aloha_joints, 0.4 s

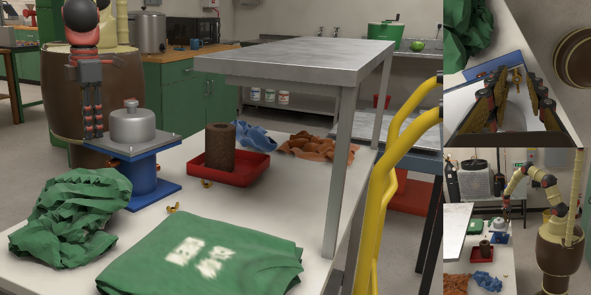R joints 41 30 34 80 0 37 68, 494 -400 182, -1 1 -100, -94 33 1, 28. Torso joints 363. Camera 1329 -1020 483, -54 78 -33, 82 57 3
[0.713, 0.520, 0.591, 1.392, 0.001, 0.643, 1.194, 0.21, 0.363]

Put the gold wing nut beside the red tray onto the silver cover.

[0.676, 0.404, 0.536, 1.432, 0.000, 0.771, 0.968, 0.21, 0.363]
